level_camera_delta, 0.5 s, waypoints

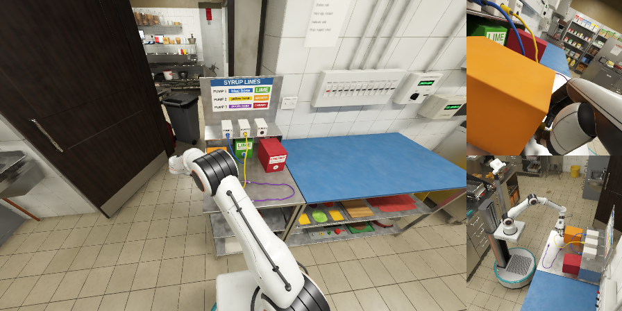R -95 741 632, 16 97 21, 99 -17 4, 13, tips 20 49 175, 34 85 178, 8 82 177, -15 61 79, -31 60 72. Base. Camera 795, 0 64 77, 100 0 0

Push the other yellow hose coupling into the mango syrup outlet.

R505500503495499569487t503528489i497483493m500488494r500500500l501500500 B500500500
